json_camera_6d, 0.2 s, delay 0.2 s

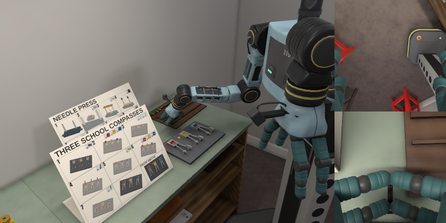R 3 50 1410, -33 59 74, 66 -41 63, 0, tips 19 -6 109, 19 7 108, -19 8 109, -19 -8 109. L 224 94 504, 5 86 51, -17 -49 85, 112, tips 19 66 131, 19 -66 131, -19 -66 131, -19 66 131. Base. Camera 814, -5 -86 -51
{"right": {"position": [0.003, 0.050, 1.410], "rotation": [-0.672, -0.696, 0.251, 0.660, -0.411, 0.628], "gripper": 0.000, "thumb": [0.019, -0.006, 0.109], "index": [0.019, 0.007, 0.108], "middle": [-0.019, 0.008, 0.109], "ring": [-0.019, -0.008, 0.109]}, "left": {"position": [0.224, 0.094, 0.504], "rotation": [-0.985, 0.127, -0.120, -0.167, -0.493, 0.854], "gripper": 0.112, "thumb": [0.019, 0.066, 0.131], "index": [0.019, -0.066, 0.131], "middle": [-0.019, -0.066, 0.131], "ring": [-0.019, 0.066, 0.131]}, "base": [0.000, 0.000, 0.000]}

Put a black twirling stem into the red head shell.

{"right": {"position": [-0.001, 0.106, 1.325], "rotation": [-0.665, -0.701, 0.259, 0.668, -0.402, 0.626], "gripper": 0.000, "thumb": [0.019, -0.005, 0.109], "index": [0.019, 0.006, 0.108], "middle": [-0.019, 0.006, 0.107], "ring": [-0.019, -0.006, 0.107]}, "left": {"position": [0.224, 0.094, 0.503], "rotation": [-0.985, 0.126, -0.121, -0.168, -0.494, 0.853], "gripper": 0.112, "thumb": [0.019, 0.066, 0.131], "index": [0.019, -0.066, 0.131], "middle": [-0.019, -0.066, 0.131], "ring": [-0.019, 0.066, 0.131]}, "base": [0.000, 0.000, 0.000]}
